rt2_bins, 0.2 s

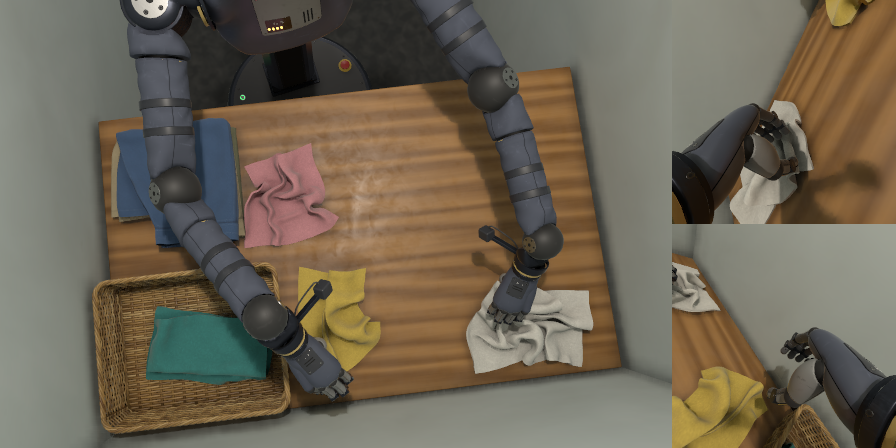R 782 -126 201, 21 12 -97, 91 35 24, 60, tips 15 9 125, 21 84 125, 4 84 125, -13 85 122, -27 83 111. L 787 269 51, 18 11 -98, -74 67 -7, 39, tips 15 -20 124, 21 -74 126, 4 -74 125, -13 -75 122, -28 -77 109. Base. Camera 615 -68 1169, -9 3 -100, 31 95 0

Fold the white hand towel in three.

0 128 128 128 128 128 128 96 128 128 128 128 128 128 128 128 128 128 128 128 128 128 128 128 128 117 128 128 128 149 128 128 128 128 128 128 128 128 128 128 128 128 128 128 128 128 128 128
